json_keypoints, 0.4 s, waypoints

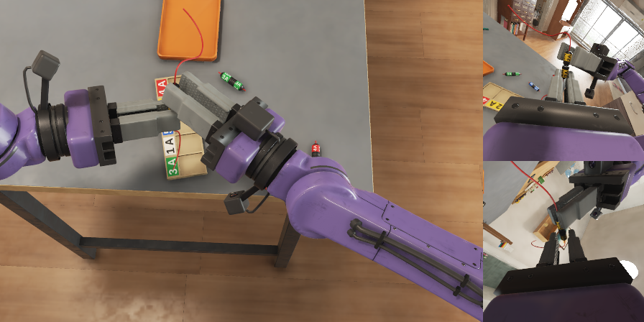R 514 -131 207, 70 71 10, -68 61 41, 21. L 503 -111 170, 12 -98 -15, -92 -17 36, 11. Camera 200 -170 769, 36 -4 -93, -11 -99 0
{"right": {"points": [430.3, -216.3, 195.3, 528.3, -144.1, 198.5, 500.4, -118.7, 215.2]}, "left": {"points": [488.5, 6.9, 187.1, 488.8, -113.5, 175.1, 517.0, -108.4, 164.0]}}

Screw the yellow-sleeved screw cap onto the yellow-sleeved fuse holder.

{"right": {"points": [452.3, -226.1, 245.3, 529.5, -143.2, 200.6, 501.4, -118.2, 217.4]}, "left": {"points": [488.3, 7.1, 186.7, 493.5, -112.4, 172.7, 511.9, -109.1, 165.4]}}
